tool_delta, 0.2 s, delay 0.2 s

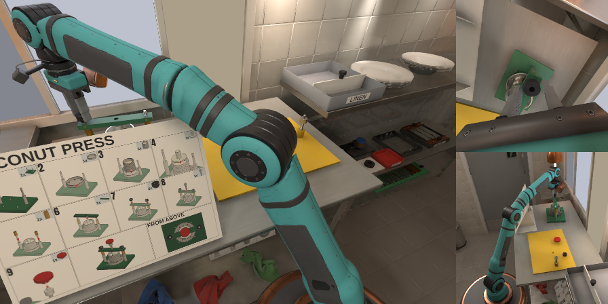R -409 350 579, 0 100 0, -84 0 55, 41. Base. Camera 533, 1 64 77, 100 -1 0

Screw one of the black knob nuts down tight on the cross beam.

R499500500499500388500 B500500500
